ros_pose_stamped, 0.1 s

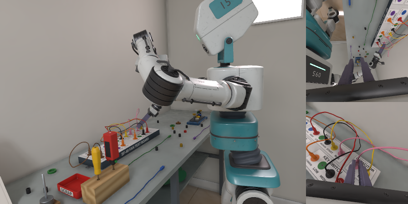R 620 -320 925, 67 22 -71, 31 -95 0, 11. L 348 64 1235, -6 -70 -71, 100 -8 0, 24. Base. Camera 115 989 1324, 28 -94 -17, -96 -28 -6
right_pose: {position: {x: 0.6200, y: -0.3205, z: 0.9248}, orientation: {x: -0.913, y: -0.142, z: -0.378, w: 0.061}}
right_gripper: {position: 0.0110}
left_pose: {position: {x: 0.3485, y: 0.0644, z: 1.2350}, orientation: {x: 0.681, y: 0.626, z: -0.279, w: 0.258}}
left_gripper: {position: 0.0239}
base: {forward: 0.0000, left: 0.0000, turn_left: 0.000}

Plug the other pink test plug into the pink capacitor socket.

right_pose: {position: {x: 0.6203, y: -0.3209, z: 0.9198}, orientation: {x: -0.913, y: -0.142, z: -0.377, w: 0.060}}
right_gripper: {position: 0.0000}
left_pose: {position: {x: 0.3488, y: 0.0642, z: 1.2348}, orientation: {x: 0.681, y: 0.626, z: -0.279, w: 0.258}}
